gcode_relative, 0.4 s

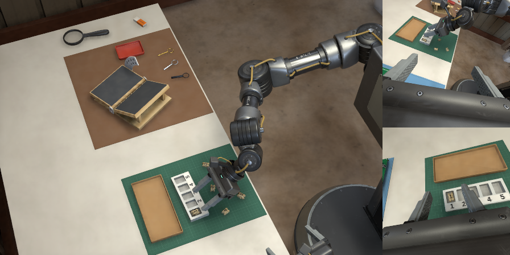R 711 -31 897, 76 7 -64, 9 -100 0, 60. L 564 258 1074, 12 -87 -48, -98 -19 9, 110. Camera 974 780 2413, -17 -57 -80, -95 30 -2

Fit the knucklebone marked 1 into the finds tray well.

T1 G91 G1 X-23.7 Y-2.3 Z29.8 A0.0 B-0.6 C0.2 S59.9
